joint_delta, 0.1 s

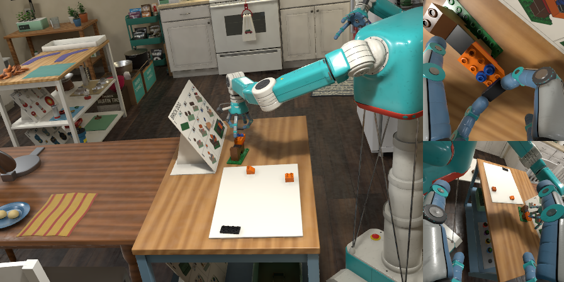R joints 56 45 -28 117 119 -73 74, 327 -53 418, -31 82 -48, 94 20 -27, 126, tips 0 -73 123, 72 0 123, 0 72 123, -72 0 123. L joints 49 50 -45 66 -115 90 55, 531 417 99, -4 6 -100, 81 59 0, 26, tips 0 21 111, 77 0 122, 0 -19 111, -76 0 121. Torso joints 527. Base. Camera -861 1404 912, 77 -46 -45, -57 -81 -14

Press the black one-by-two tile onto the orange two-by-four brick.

L498490496484497491495486t500494497i500500500m500509495r500500500 B500500500
